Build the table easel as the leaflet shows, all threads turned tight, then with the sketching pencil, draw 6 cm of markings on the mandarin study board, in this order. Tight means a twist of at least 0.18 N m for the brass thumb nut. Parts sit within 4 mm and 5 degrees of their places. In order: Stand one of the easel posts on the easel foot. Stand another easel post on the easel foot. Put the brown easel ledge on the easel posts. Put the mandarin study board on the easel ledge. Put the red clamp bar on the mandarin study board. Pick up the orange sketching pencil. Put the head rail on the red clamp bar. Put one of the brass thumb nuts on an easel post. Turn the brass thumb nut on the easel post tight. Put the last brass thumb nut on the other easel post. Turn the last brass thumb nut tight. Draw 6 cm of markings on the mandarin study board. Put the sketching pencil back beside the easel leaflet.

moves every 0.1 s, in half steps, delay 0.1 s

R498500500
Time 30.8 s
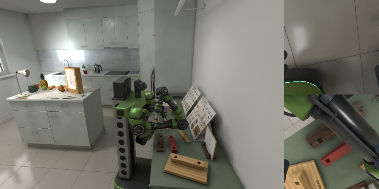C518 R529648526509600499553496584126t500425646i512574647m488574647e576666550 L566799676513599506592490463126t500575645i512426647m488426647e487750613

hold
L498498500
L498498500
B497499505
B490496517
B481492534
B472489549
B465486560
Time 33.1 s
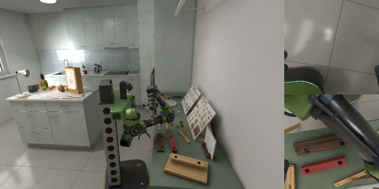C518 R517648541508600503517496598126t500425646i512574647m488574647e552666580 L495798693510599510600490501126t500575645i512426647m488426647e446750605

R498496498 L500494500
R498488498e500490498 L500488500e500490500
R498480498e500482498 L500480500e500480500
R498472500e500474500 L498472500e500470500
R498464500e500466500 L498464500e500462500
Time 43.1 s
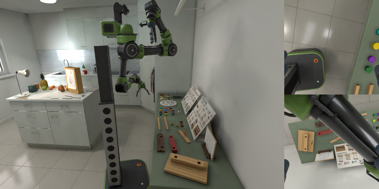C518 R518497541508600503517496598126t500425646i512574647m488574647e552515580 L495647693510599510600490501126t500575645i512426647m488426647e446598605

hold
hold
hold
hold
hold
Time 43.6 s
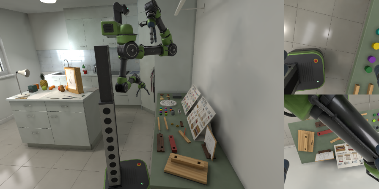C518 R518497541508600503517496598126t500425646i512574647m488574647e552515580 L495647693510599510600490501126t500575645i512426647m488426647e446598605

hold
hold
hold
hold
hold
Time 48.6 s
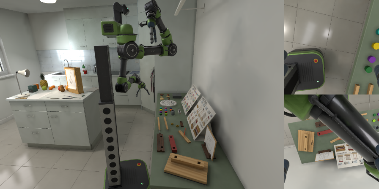C518 R518497541508600503517496598126t500425646i512574647m488574647e552515580 L495647693510599510600490501126t500575645i512426647m488426647e446598605

hold
hold
hold
hold
hold
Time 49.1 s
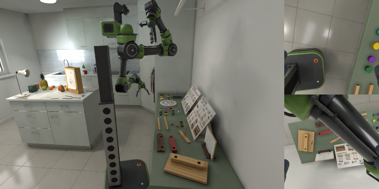C518 R518497541508600503517496598126t500425646i512574647m488574647e552515580 L495647693510599510600490501126t500575645i512426647m488426647e446598605

hold
hold
hold
hold
hold
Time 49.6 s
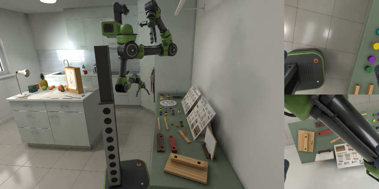C518 R518497541508600503517496598126t500425646i512574647m488574647e552515580 L495647693510599510600490501126t500575645i512426647m488426647e446598605

hold
hold
hold
hold
hold
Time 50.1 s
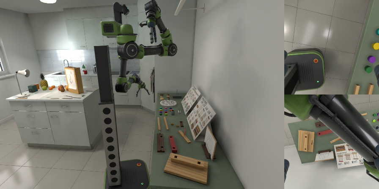C518 R518497541508600503517496598126t500425646i512574647m488574647e552515580 L495647693510599510600490501126t500575645i512426647m488426647e446598605

hold
hold
hold
hold
hold
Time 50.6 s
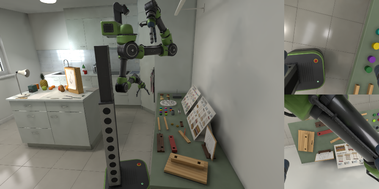C518 R518497541508600503517496598126t500425646i512574647m488574647e552515580 L495647693510599510600490501126t500575645i512426647m488426647e446598605

hold
hold
hold
hold
hold
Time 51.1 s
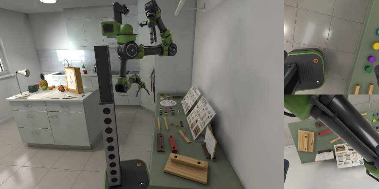C518 R518497541508600503517496598126t500425646i512574647m488574647e552515580 L495647693510599510600490501126t500575645i512426647m488426647e446598605

hold
hold
hold
hold
hold
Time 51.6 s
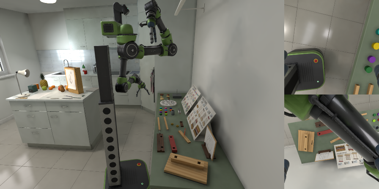C518 R518497541508600503517496598126t500425646i512574647m488574647e552515580 L495647693510599510600490501126t500575645i512426647m488426647e446598605

hold
hold
hold
hold
hold
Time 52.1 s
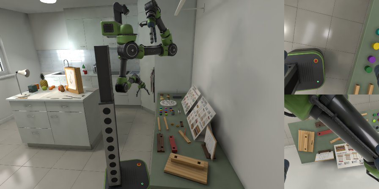C518 R518497541508600503517496598126t500425646i512574647m488574647e552515580 L495647693510599510600490501126t500575645i512426647m488426647e446598605

hold
hold
hold
hold
hold
